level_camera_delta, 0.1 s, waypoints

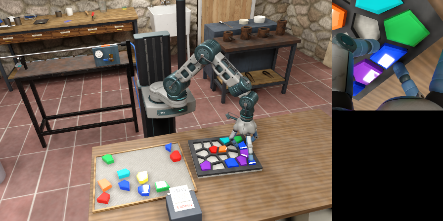R 345 888 1006, 0 100 0, 100 0 7, 39, tips 0 -31 157, 119 0 142, 0 28 157, -119 0 142. Base. Camera 1729, -3 55 83, 100 5 0

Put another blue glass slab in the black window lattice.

R500486500500501500503t500500500i502500498m500502500r498500498 B501500500
